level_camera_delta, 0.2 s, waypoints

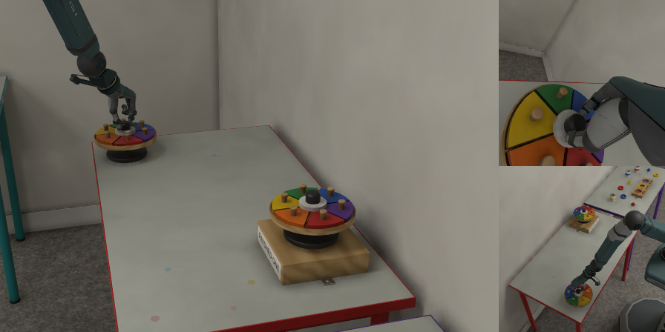R -359 658 1758, 0 100 0, 58 0 82, 15, tips 15 26 124, 15 68 125, 7 44 65. Base. Camera 761, 0 41 91, 100 0 0

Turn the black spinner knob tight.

R500500500500500500485t501511498i502487497m500501497 B500500500
